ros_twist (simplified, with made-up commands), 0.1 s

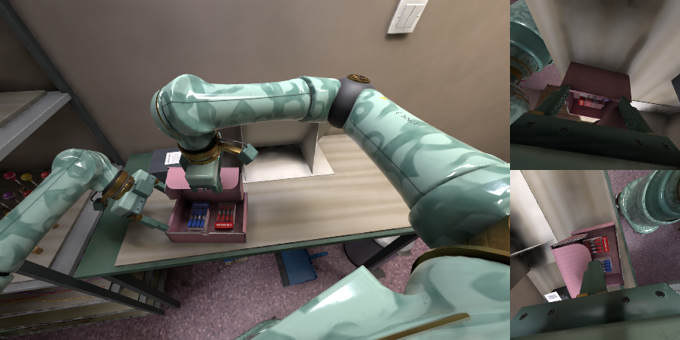R 422 -77 198, 7 -8 -99, -88 46 -10, 0. L 495 54 87, -27 -53 -81, 89 -45 0, 90. Base. Head -27 47. Camera 146 -36 542, 61 -31 -73, -45 -89 0

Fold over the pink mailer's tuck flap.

right_twist: {linear: {x: 0.109, y: -0.053, z: 0.127}, angular: {x: 0.09, y: 0.17, z: 0.00}}
right_gripper: {position: 0.000}
left_twist: {linear: {x: 0.000, y: 0.000, z: 0.000}, angular: {x: 0.00, y: 0.00, z: 0.00}}
left_gripper: {position: 0.090}
cmd_vel: {linear: {x: 0.000, y: 0.000}, angular: {z: 0.00}}
head: {pan: 0.00, tilt: 0.00}
